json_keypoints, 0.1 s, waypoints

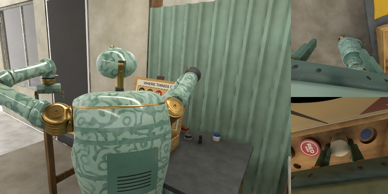R 400 -326 51, 1 -1 -100, -80 -60 0, 43. L 449 307 289, 0 0 -100, 0 -100 0, 110. Base. Camera -672 169 599, 91 -34 -23, -34 -94 4
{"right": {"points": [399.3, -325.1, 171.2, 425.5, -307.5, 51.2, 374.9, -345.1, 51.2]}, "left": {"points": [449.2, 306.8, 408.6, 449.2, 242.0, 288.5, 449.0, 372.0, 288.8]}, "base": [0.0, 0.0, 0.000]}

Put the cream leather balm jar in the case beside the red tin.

{"right": {"points": [399.5, -324.9, 170.5, 429.6, -304.5, 50.2, 369.5, -347.9, 50.7]}, "left": {"points": [449.5, 307.5, 408.3, 449.6, 242.4, 288.3, 449.5, 372.4, 288.3]}, "base": [0.0, -0.1, 0.000]}
